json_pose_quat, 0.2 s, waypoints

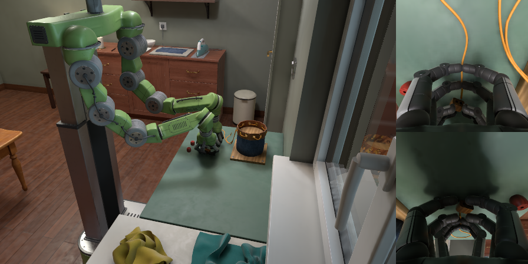R 486 108 808, 0 36 -93, -100 -1 -1, 11, tips 19 -14 131, 18 14 130, -18 14 131, -18 -14 131. L 491 187 800, 0 2 -100, 100 -1 0, 0, tips 18 6 132, 18 -6 132, -18 -6 132, -18 7 132. Base. Camera 758 -1137 1638, -22 84 -49, 97 25 0
{"right": {"position": [0.486, 0.108, 0.808], "rotation": [0.132, -0.698, 0.692, 0.129], "gripper": 0.011, "thumb": [0.019, -0.014, 0.131], "index": [0.018, 0.014, 0.130], "middle": [-0.018, 0.014, 0.131], "ring": [-0.018, -0.014, 0.131]}, "left": {"position": [0.491, 0.187, 0.800], "rotation": [0.007, -0.709, -0.705, -0.005], "gripper": 0.000, "thumb": [0.018, 0.006, 0.132], "index": [0.018, -0.006, 0.132], "middle": [-0.018, -0.006, 0.132], "ring": [-0.018, 0.007, 0.132]}, "base": [0.000, 0.000, 0.000]}

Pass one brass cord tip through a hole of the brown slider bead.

{"right": {"position": [0.485, 0.108, 0.805], "rotation": [0.130, -0.698, 0.693, 0.128], "gripper": 0.012, "thumb": [0.019, -0.015, 0.131], "index": [0.018, 0.013, 0.131], "middle": [-0.018, 0.020, 0.134]}, "left": {"position": [0.490, 0.200, 0.801], "thumb": [0.018, 0.000, 0.128], "index": [0.018, 0.002, 0.127], "middle": [-0.018, 0.002, 0.127], "ring": [-0.018, -0.002, 0.127]}}
